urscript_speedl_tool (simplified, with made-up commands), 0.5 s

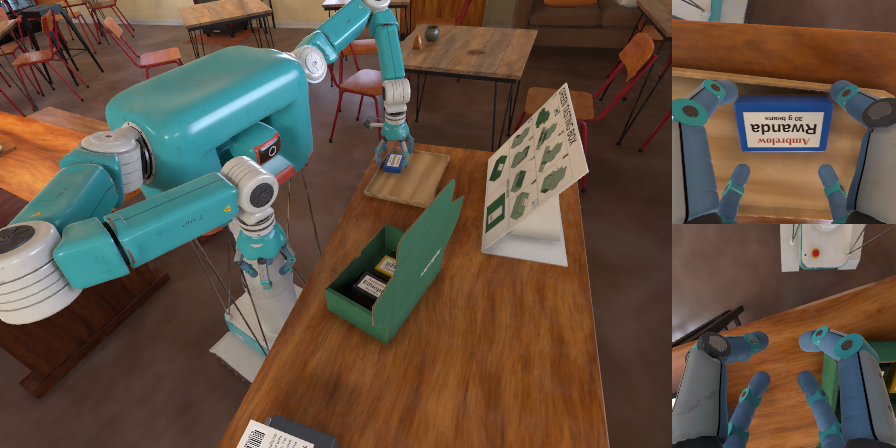R -175 546 481, -7 100 5, 99 6 10, 39, tips 0 -26 123, 26 0 123, 0 26 123, -27 0 123. L 133 677 1055, 0 100 1, -46 -1 89, 98, tips 0 56 123, 56 0 123, 0 -56 123, -56 0 123. Base. Camera 719, -6 67 74, 100 8 0

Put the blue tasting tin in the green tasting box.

right: speedl(in_tool([0.000, 0.000, 0.000, 0.00, 0.00, 0.00]), a=5)
right: rq_move(177)
right: set_thumb([0.000, 0.000, 0.000])
right: set_index([0.000, 0.000, 0.000])
right: set_middle([0.000, 0.000, 0.000])
right: set_ring([0.000, 0.000, 0.000])
left: speedl(in_tool([-0.021, -0.021, 0.014, 0.00, 0.00, 0.00]), a=5)
left: rq_move(56)
left: set_thumb([0.000, 0.000, 0.000])
left: set_index([0.000, 0.000, 0.000])
left: set_middle([0.000, 0.000, 0.000])
left: set_ring([0.000, 0.000, 0.000])
set_base([0.000, 0.000, 0.000])
